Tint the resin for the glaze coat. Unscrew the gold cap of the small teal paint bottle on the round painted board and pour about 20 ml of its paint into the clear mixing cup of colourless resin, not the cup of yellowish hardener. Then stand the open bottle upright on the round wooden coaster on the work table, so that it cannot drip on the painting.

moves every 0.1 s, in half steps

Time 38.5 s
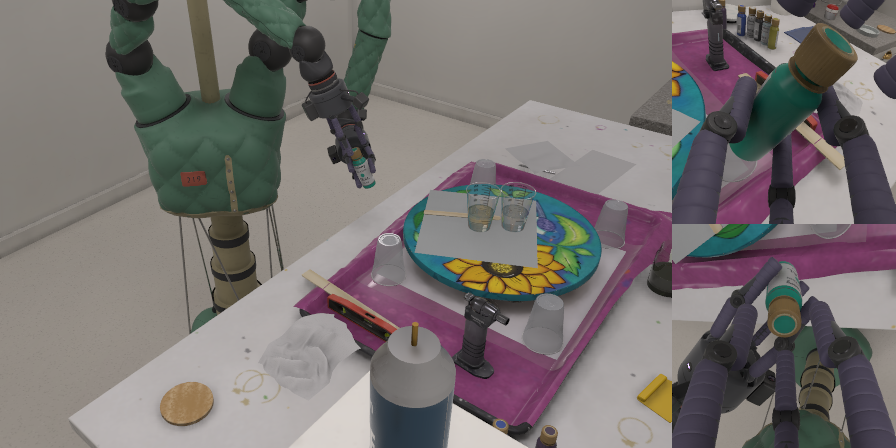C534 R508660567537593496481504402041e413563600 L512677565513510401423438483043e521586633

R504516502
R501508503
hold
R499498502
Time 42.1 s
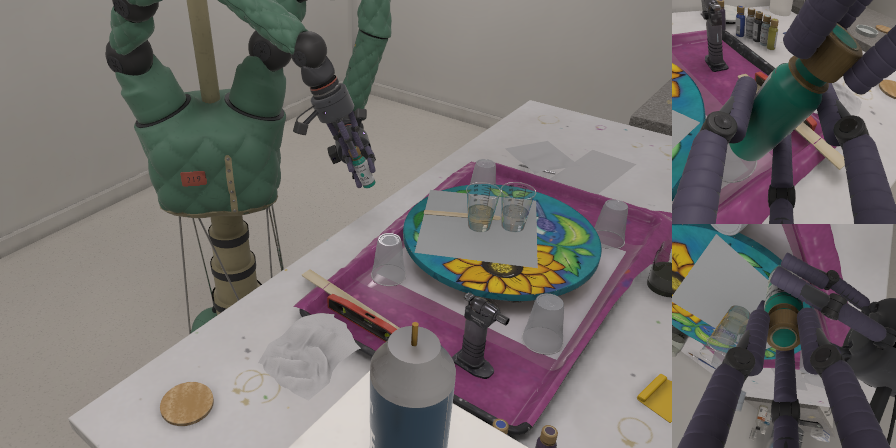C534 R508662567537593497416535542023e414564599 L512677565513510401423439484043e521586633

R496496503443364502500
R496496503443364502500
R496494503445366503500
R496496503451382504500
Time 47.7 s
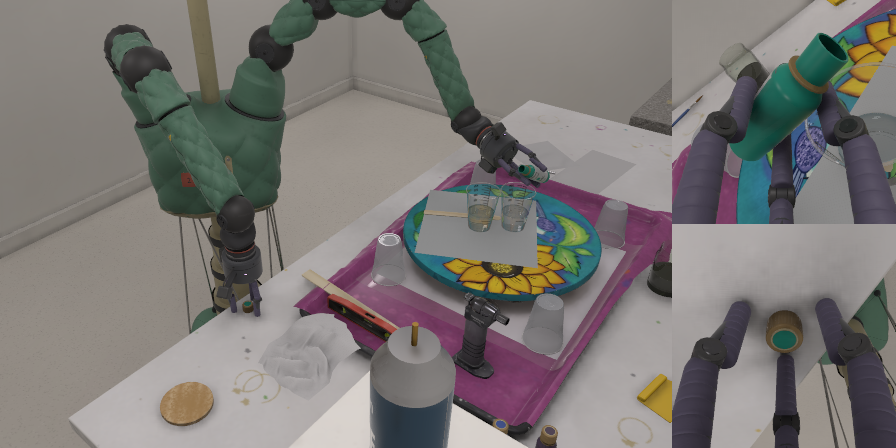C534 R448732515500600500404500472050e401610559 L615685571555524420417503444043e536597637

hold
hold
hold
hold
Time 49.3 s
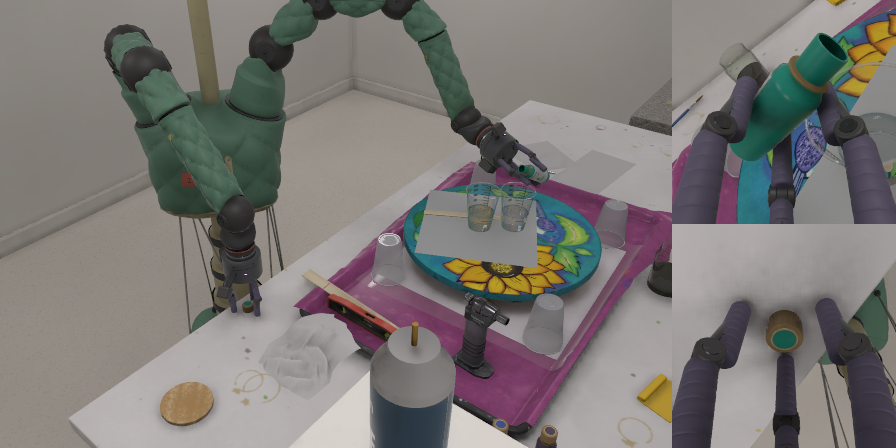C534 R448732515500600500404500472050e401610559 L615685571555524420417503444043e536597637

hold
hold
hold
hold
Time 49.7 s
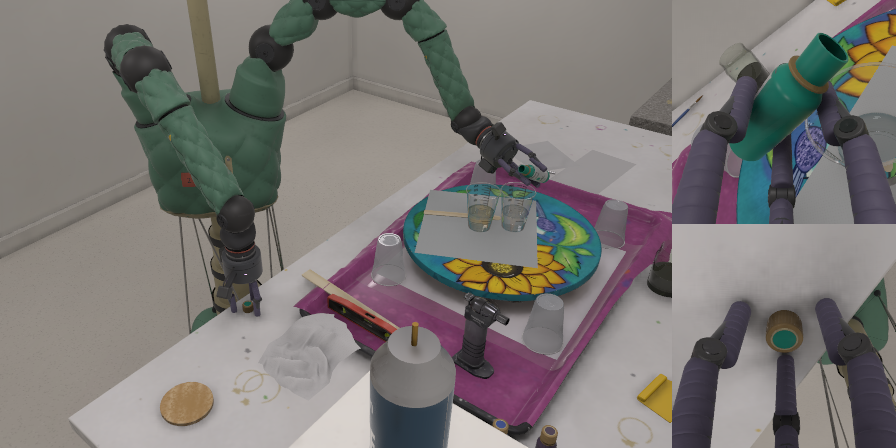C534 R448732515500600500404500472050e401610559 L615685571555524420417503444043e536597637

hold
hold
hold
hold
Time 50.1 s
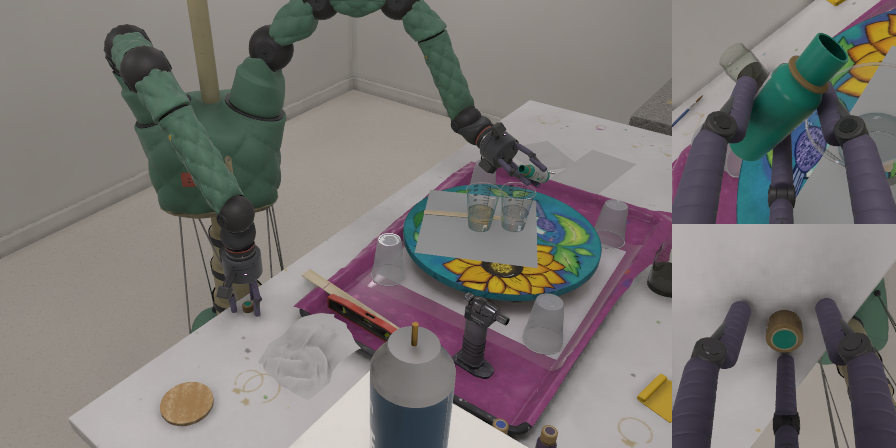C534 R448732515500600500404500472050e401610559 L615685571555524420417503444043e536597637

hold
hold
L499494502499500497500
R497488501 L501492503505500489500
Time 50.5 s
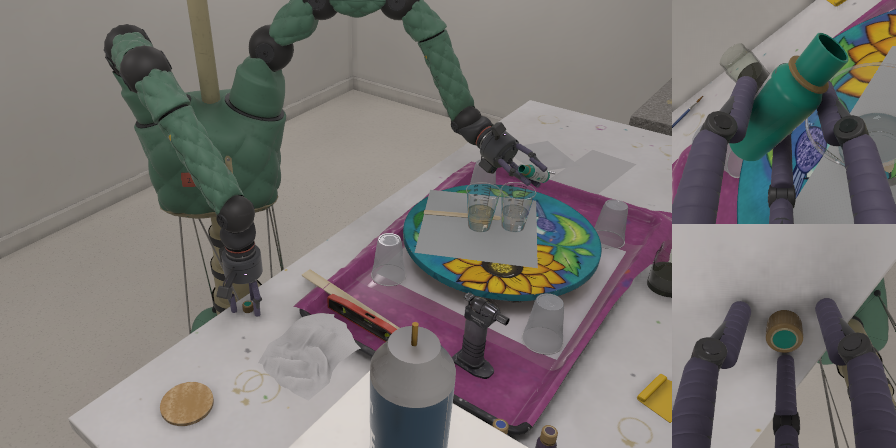C534 R448732515500600500404500472050e401610559 L615685571555523420417503444043e536597637

R497476501500500500506 L504490506512500477500
R496452503 L504486506519500467500
R494432504500502500513 L504484506523500460500
R481416511500508500500 L502484505526500457500
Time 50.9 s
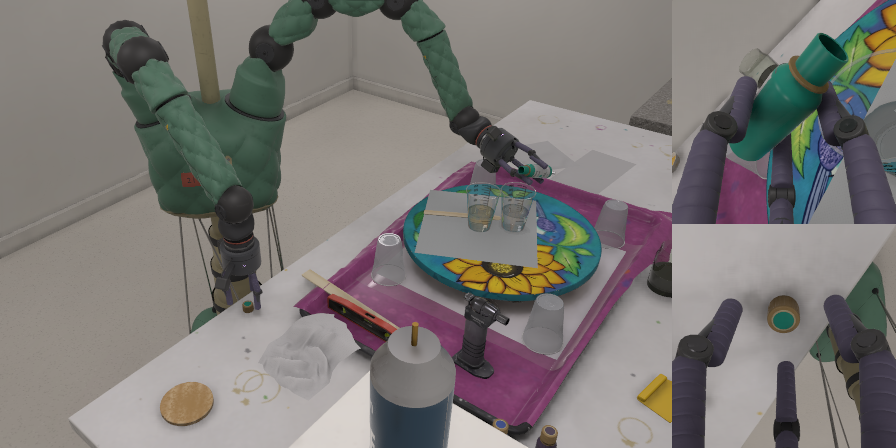C534 R447725515500600500404500473063e400606560 L616684572559521422419524446043e536597637

R466412519500516500508 L502484505526500457500
R442418531501528498500 L500484504524498456500
R421430541501538498506 L498482504525498454500
R404438548500544500500 L496484503525500454500
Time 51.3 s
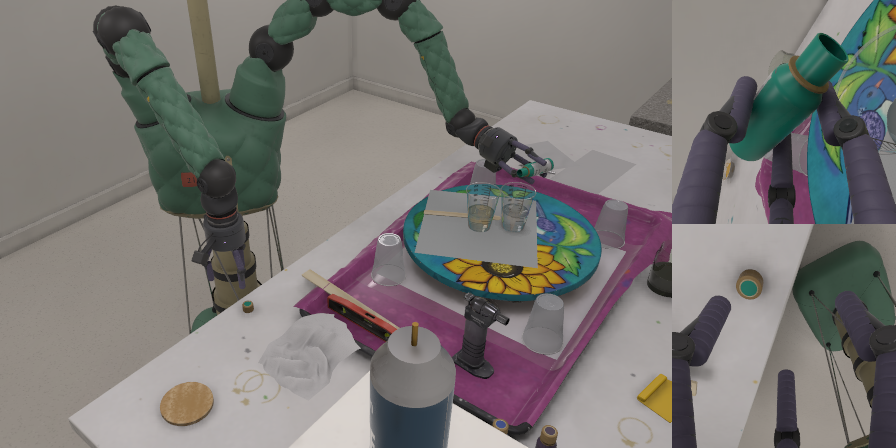C534 R438712520501600500401501489076e393592563 L616682572564517425429550451043e534597636

R398444551500546500506 L496484500525500459500
R397444553502548501500 L497486501517500471500e505500494
R397446553502548501507 Le507500495
R399446554502548501500 L496494503504500493500
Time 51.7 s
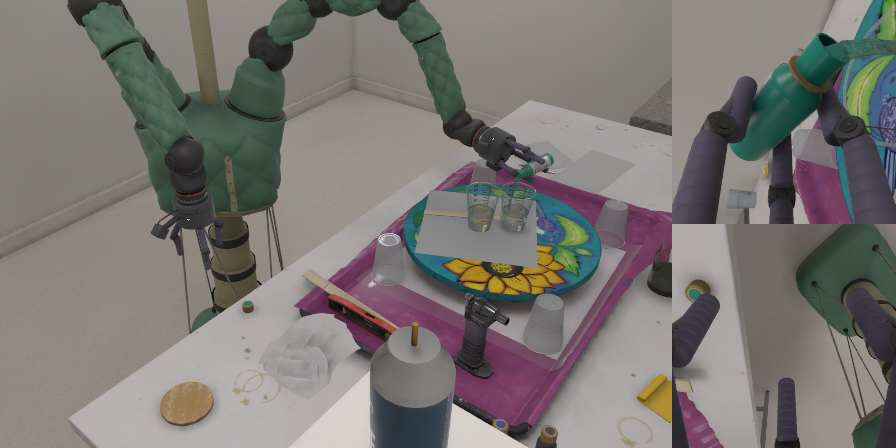C534 R422704528501600500401501515089e380579568 L616681572566514426438565456043e534597635

R400446552502548501507
R397446553502548501500 L496496503
R398446551502548501505 L497496501499500502500
R403450550502546501500 L499500502493500514500
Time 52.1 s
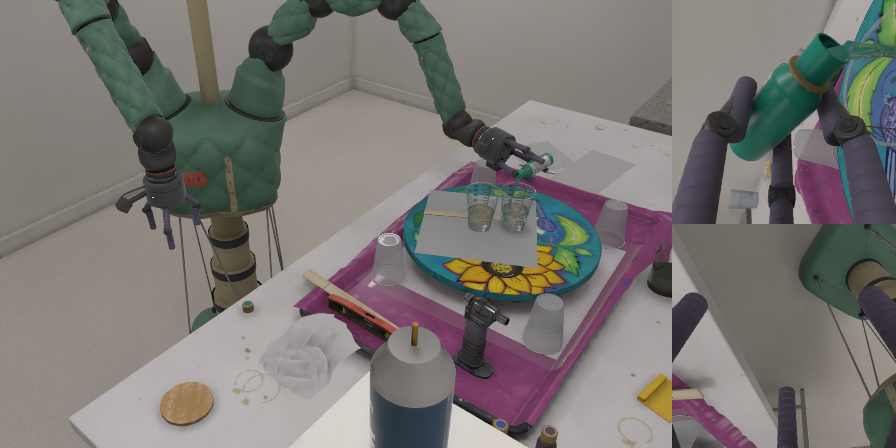C534 R406695536501600500409501541100e367568575 L616681572566514426438565456043e535597635

R412454545500542500500 L499504502484500528500
R433464536500534500500 L500508504477500537500
R451474527502524501500 L498508504475500541500
R472484515 L498508504474500543500
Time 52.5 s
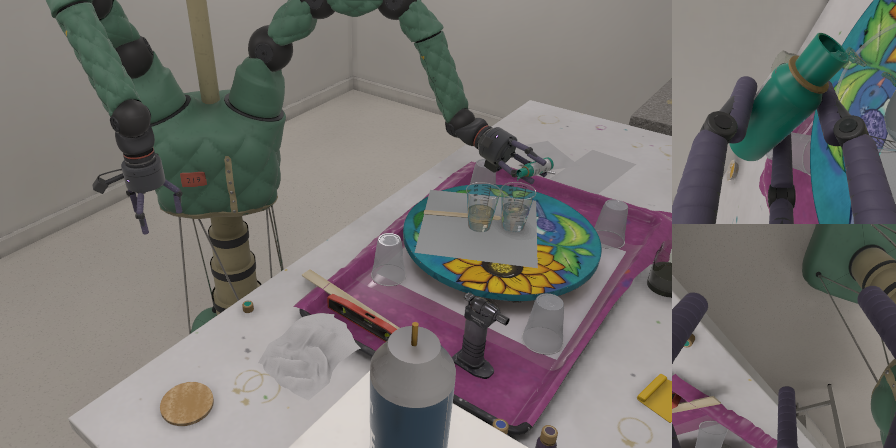C534 R395690541501600500418501557100e358562583 L616682572563518424427546450043e535597636

L496508500476500544500
L494508499476500544500
L492508498476500544500
L492506498475500541500
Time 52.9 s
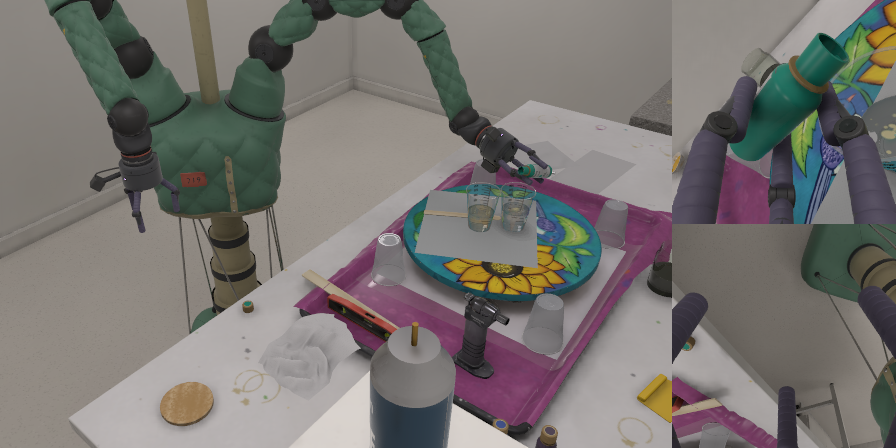C534 R394690542500600500419500558100e357561584 L616684571558522422419519445043e536596636

L490504497477500537500
L492502498485500526500
L494498499
hold
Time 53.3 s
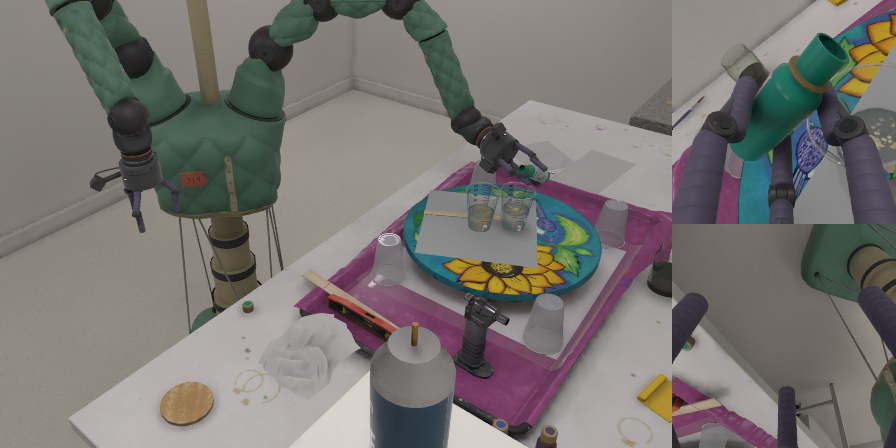C534 R394690542500600500419500558100e357561584 L615685571555524420417503444043e537597637

hold
L496496503
hold
hold
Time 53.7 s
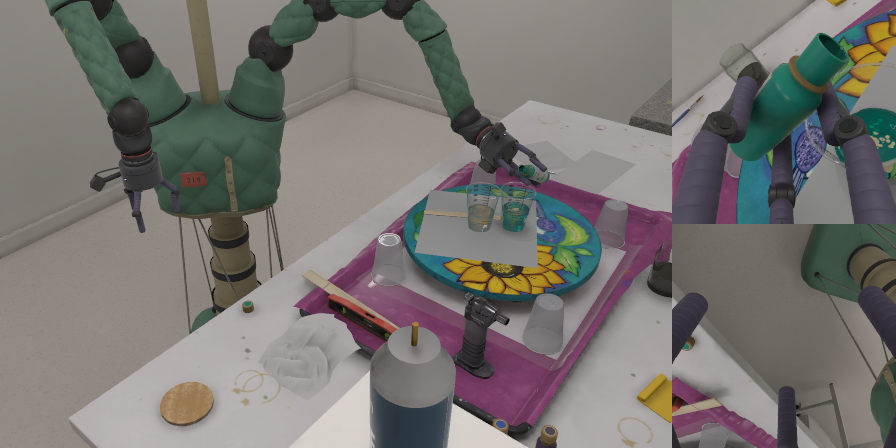C534 R394690542500600500419500558100e357561584 L615685571555524420417503444043e537597637

hold
hold
hold
hold
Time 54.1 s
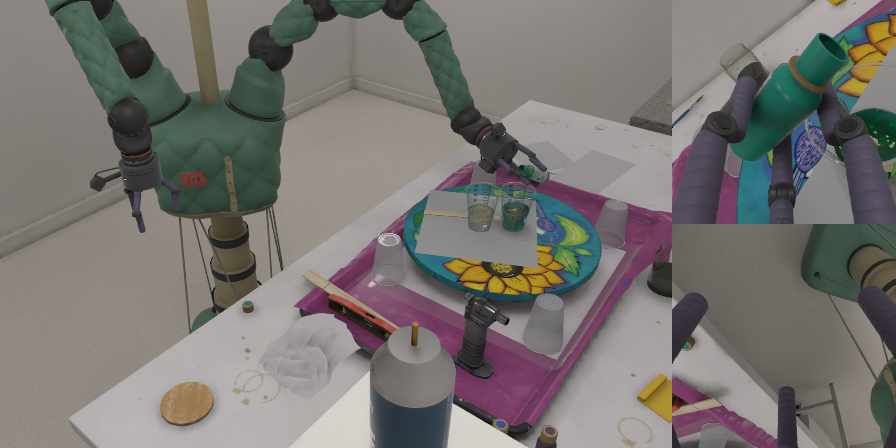C534 R394690542500600500419500558100e357561584 L615685571555524420417503444043e537597637

hold
hold
hold
hold
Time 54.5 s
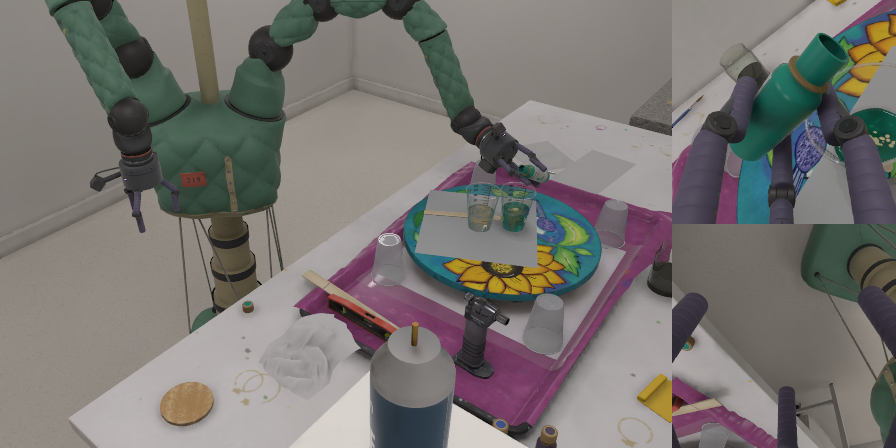C534 R394690542500600500419500558100e357561584 L615685571555524420417503444043e537597637

hold
hold
hold
hold
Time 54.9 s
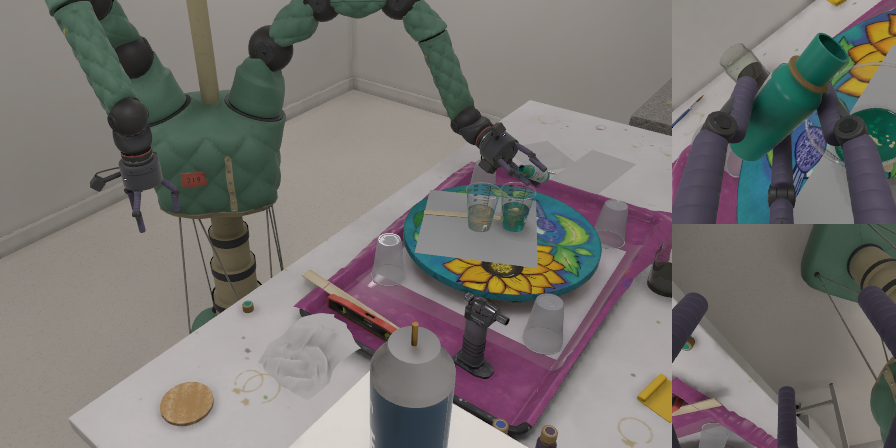C534 R394690542500600500419500558100e357561584 L615685571555524420417503444043e537597637

hold
hold
hold
hold
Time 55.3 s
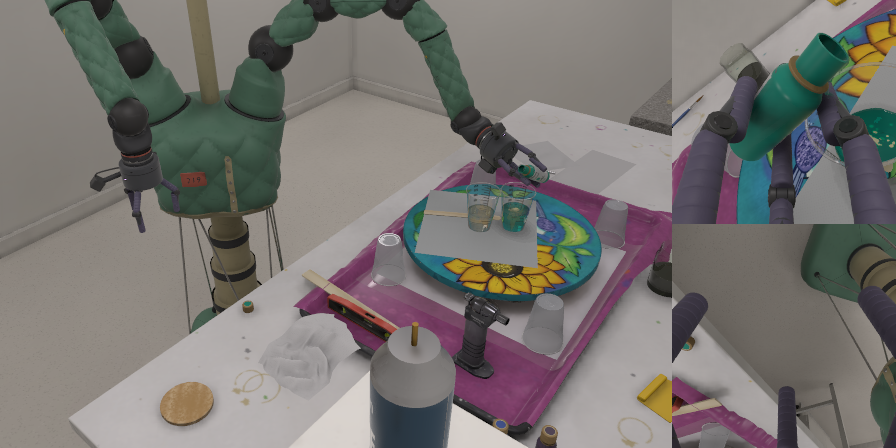C534 R394690542500600500419500558100e357561584 L615685571555524420417503444043e537597637

hold
hold
hold
hold
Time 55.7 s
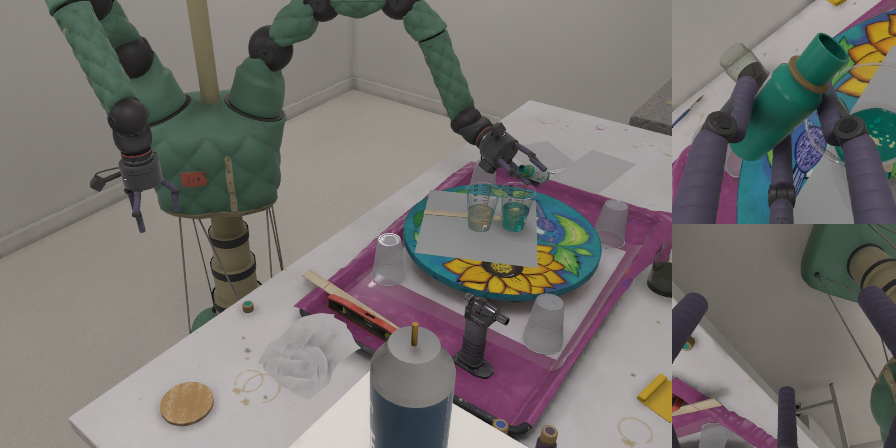C534 R394690542500600500419500558100e357561584 L615685571555524420417503444043e537597637

hold
hold
hold
hold
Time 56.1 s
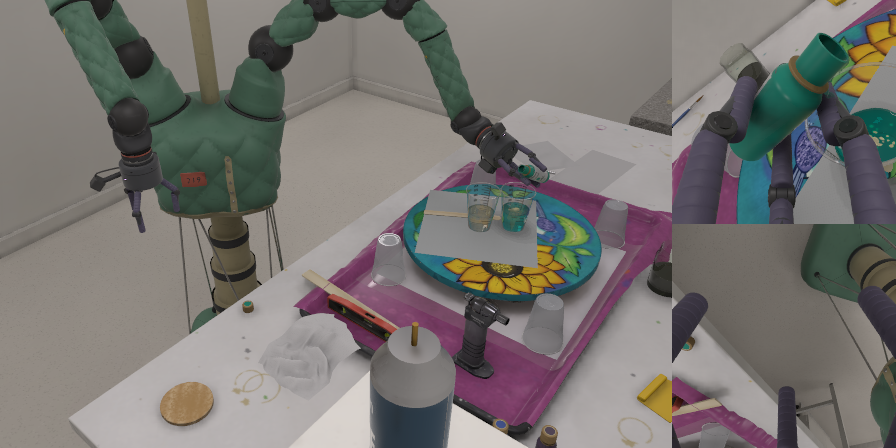C534 R394690542500600500419500558100e357561584 L615685571555524420417503444043e537597637

hold
hold
hold
hold
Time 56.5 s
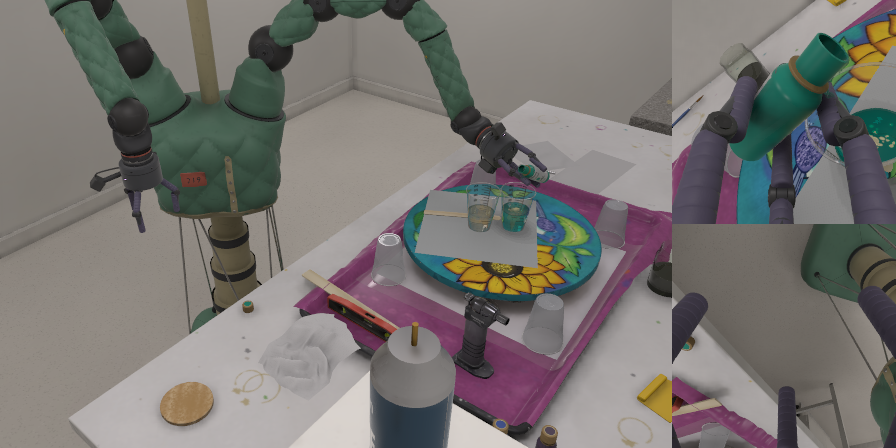C534 R394690542500600500419500558100e357561584 L615685571555524420417503444043e537597637

hold
hold
hold
hold
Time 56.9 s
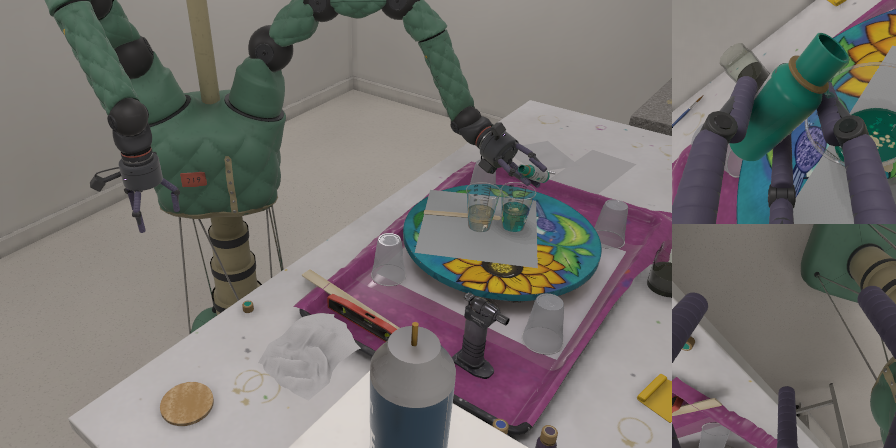C534 R394690542500600500419500558100e357561584 L615685571555524420417503444043e537597637

hold
hold
hold
hold
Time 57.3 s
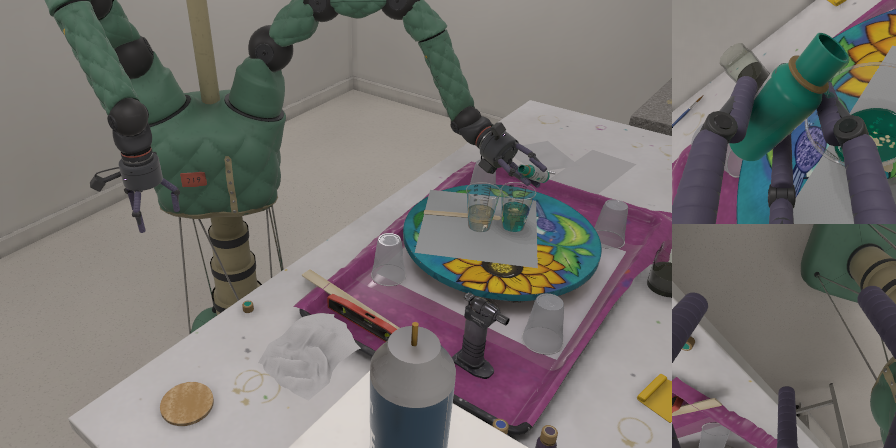C534 R394690542500600500419500558100e357561584 L615685571555524420417503444043e537597637

hold
hold
hold
hold
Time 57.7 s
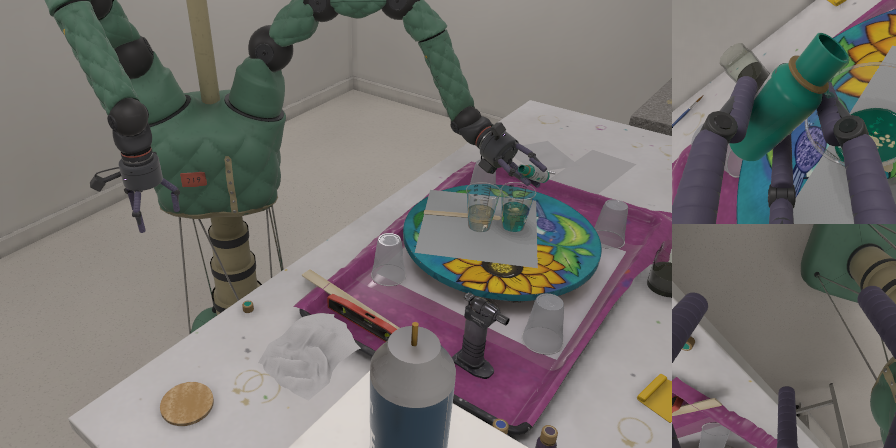C534 R394690542500600500419500558100e357561584 L615685571555524420417503444043e537597637

hold
hold
hold
hold
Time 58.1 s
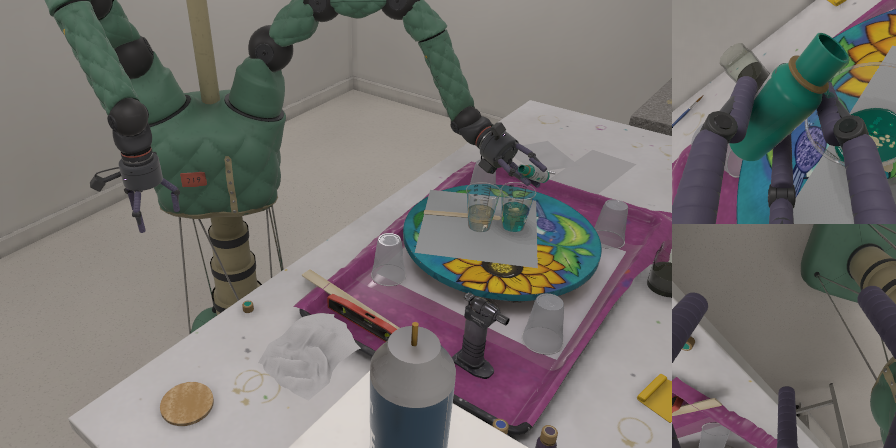C534 R394690542500600500419500558100e357561584 L615685571555524420417503444043e537597637

hold
hold
hold
hold
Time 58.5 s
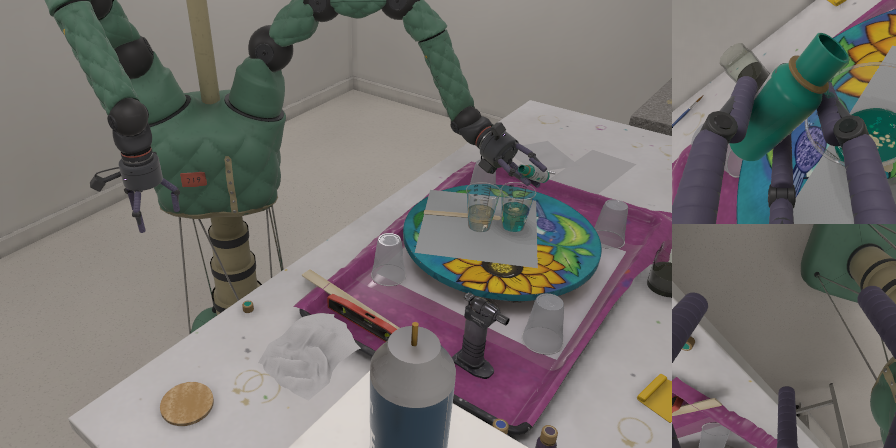C534 R394690542500600500419500558100e357561584 L615685571555524420417503444043e537597637

hold
hold
hold
hold
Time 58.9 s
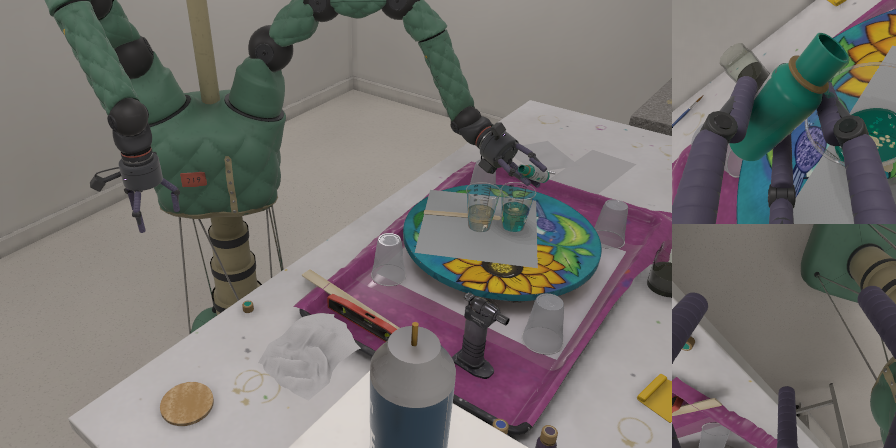C534 R394690542500600500419500558100e357561584 L615685571555524420417503444043e537597637

hold
hold
hold
hold
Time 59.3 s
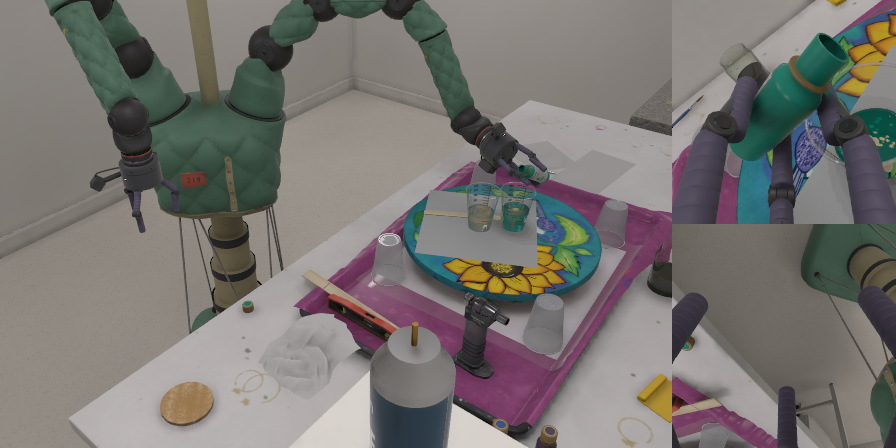C534 R394690542500600500419500558100e357561584 L615685571555524420417503444043e537597637

hold
hold
hold
hold
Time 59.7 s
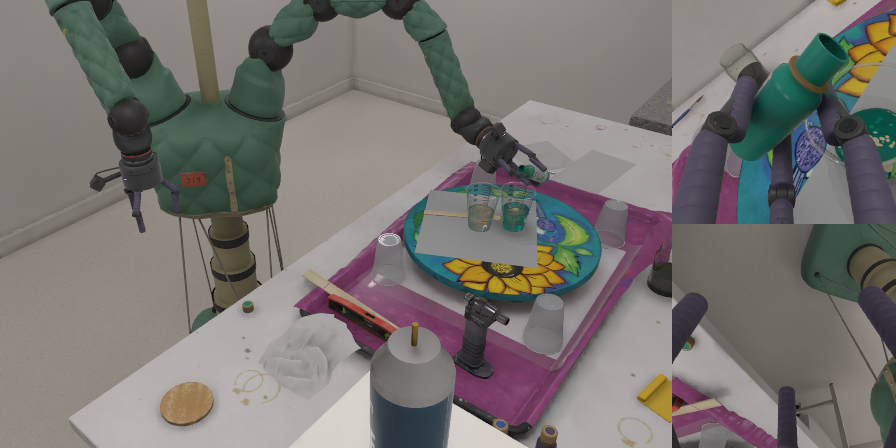C534 R394690542500600500419500558100e357561584 L615685571555524420417503444043e537597637

hold
hold
L501492503505500489500
L504490504512500477500
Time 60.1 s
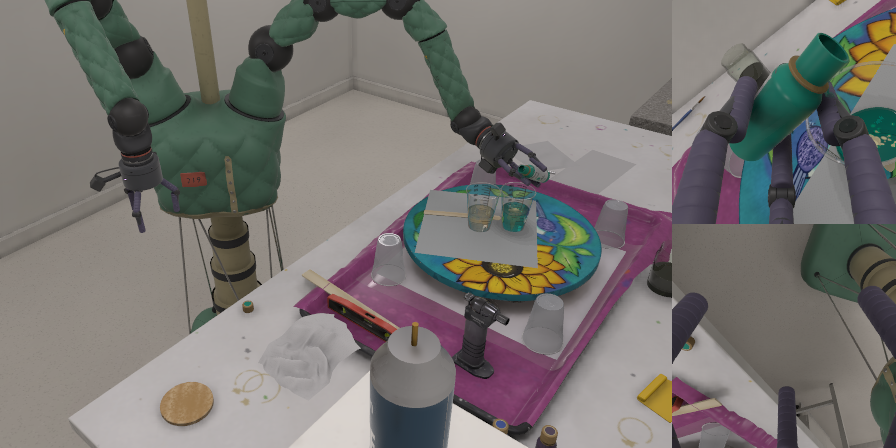C534 R394690542500600500419500558100e357561584 L615685571555523420417506444043e537597637

L505486507519500467500
L504484506523500460500
L504484506526500457500
L500484504527500455500
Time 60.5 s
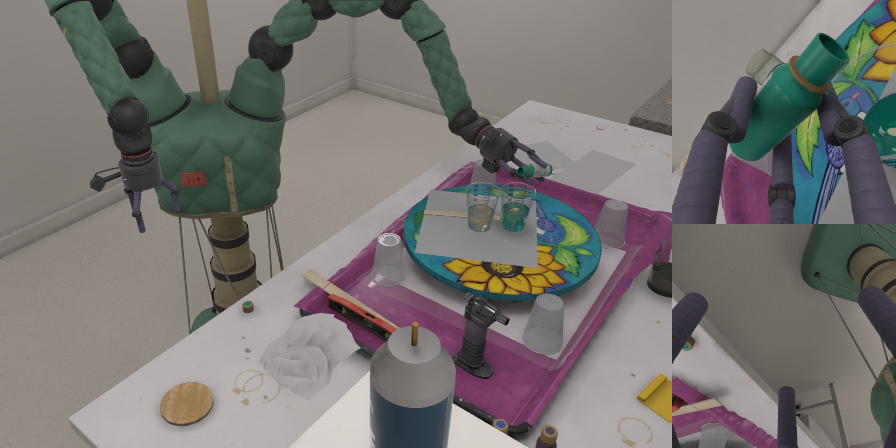C534 R394690542500600500419500558100e357561584 L616684572560521423421531447043e536597636

L501484503525500454500
L499484502524500456500
L496484503524500456500
L496482503523498458500
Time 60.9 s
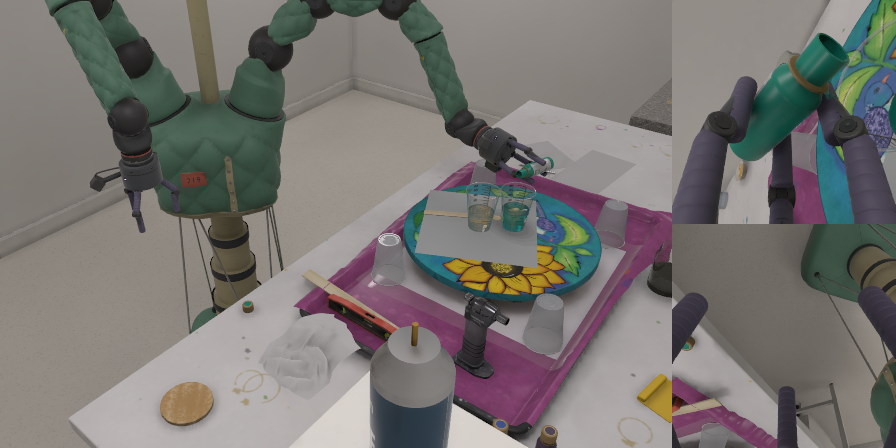C534 R394690542500600500419500558100e357561584 L616682572565516425432556453043e535597636

L496486503518498469500
hold
L497494501
L497496501500500500500
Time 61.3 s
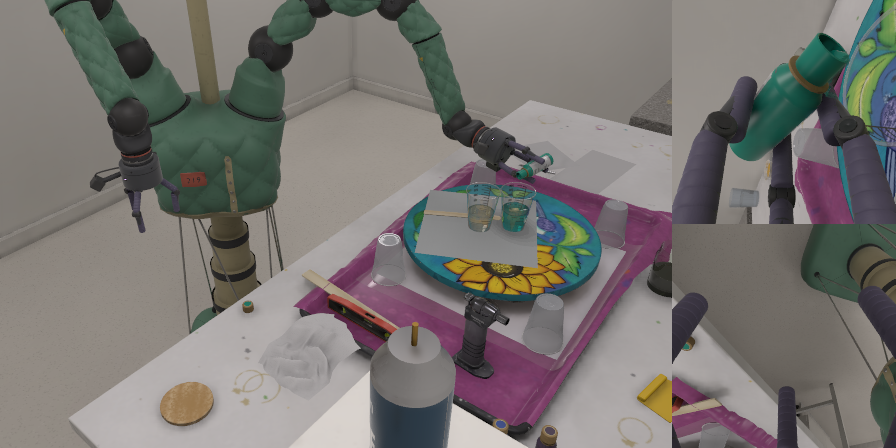C534 R394690542500600500419500558100e357561584 L616681572567514427439566456043e534597635

L499500502491502513500
L499504502484502528500
L498506504478500538500
L498508504477500542500
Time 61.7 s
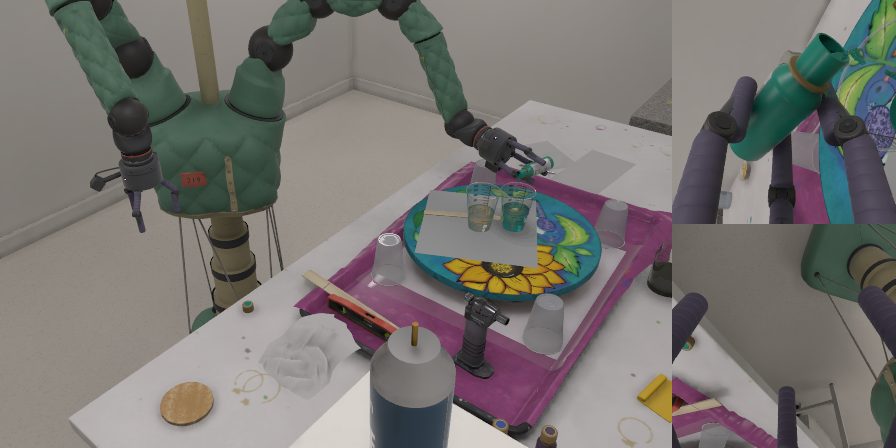C534 R394690542500600500419500558100e357561584 L616682572564517425430552452043e535597636

L496506503474500543500
L495506502474500543500
L493508501473500545500
L494508499474500543500
